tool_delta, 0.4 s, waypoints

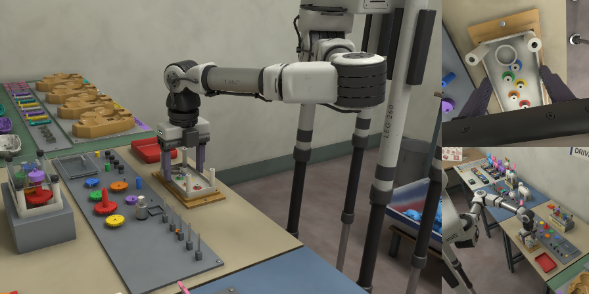R -75 430 902, 0 100 0, 85 0 52, 73. Base. Camera 457, 1 38 93, 100 -3 0

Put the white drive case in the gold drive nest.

R500500510500500500490
